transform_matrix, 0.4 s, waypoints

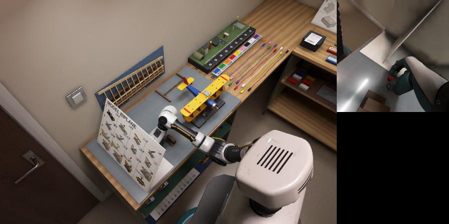R 478 -225 880, -1 0 -100, 25 97 0, 27, tips 15 26 124, 24 68 125, 6 68 125, -10 40 66, -21 39 59. Base. Camera 105 239 2071, 31 -48 -82, -87 -49 -4
matrix: -0.968 0.250 -0.006 0.478 0.250 0.968 0.002 -0.225 0.006 0.000 -1.000 0.880; gripper: 0.027; thumb: 0.015 0.026 0.124; index: 0.024 0.068 0.125; middle: 0.006 0.068 0.125; ring: -0.010 0.040 0.066; little: -0.021 0.039 0.059
base: 0.000 0.000 0.000

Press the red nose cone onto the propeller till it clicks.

matrix: -0.966 0.258 -0.008 0.478 0.258 0.966 0.003 -0.225 0.008 0.001 -1.000 0.877; gripper: 0.026; thumb: 0.015 0.028 0.124; index: 0.024 0.066 0.125; middle: 0.006 0.066 0.125; ring: -0.010 0.040 0.067
